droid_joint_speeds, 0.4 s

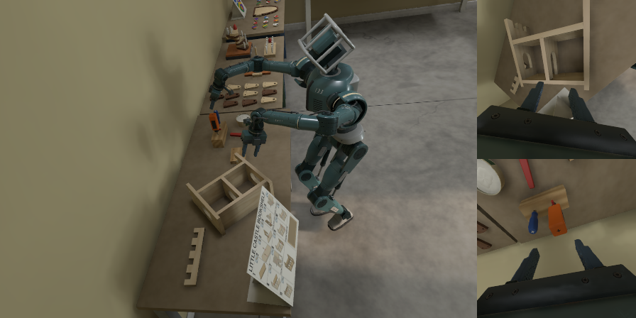R joints 93 45 -76 79 66 -93 60, 613 -330 303, 39 -21 -90, 49 87 0, 70. L joints 124 39 -116 93 98 -73 -40, 556 208 318, 37 3 -93, -93 3 -37, 50. Torso joints 413. Base. Camera 764 1357 1386, -9 -73 -68, -94 28 -17

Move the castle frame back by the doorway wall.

[0.00, 0.01, 0.00, 0.02, 0.00, 0.00, 0.00, 0.36, 0.01, 0.00, 0.00, 0.01, 0.00, 0.00, 0.01, 0.55, 0.000, 0.095, 0.123, -0.249]
